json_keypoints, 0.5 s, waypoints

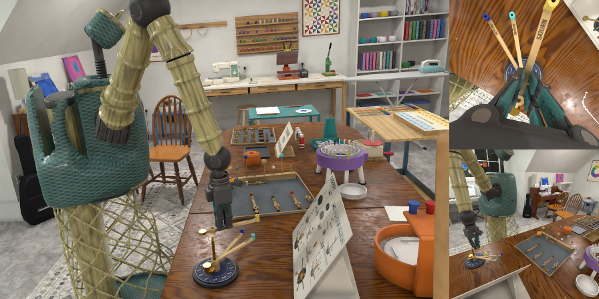R 379 -601 940, 1 0 -100, 1 -100 0, 11. Base. Camera 132 -1646 1560, 24 92 -32, 96 -27 -8
{"arm": {"points": [377.6, -600.2, 1060.5, 378.5, -584.9, 940.4, 378.9, -616.2, 940.5]}, "base": [0.0, 0.0, 0.000]}

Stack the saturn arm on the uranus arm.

{"arm": {"points": [372.6, -612.4, 1047.4, 372.7, -602.8, 927.3, 373.0, -622.8, 927.4]}, "base": [0.0, 0.1, 0.000]}
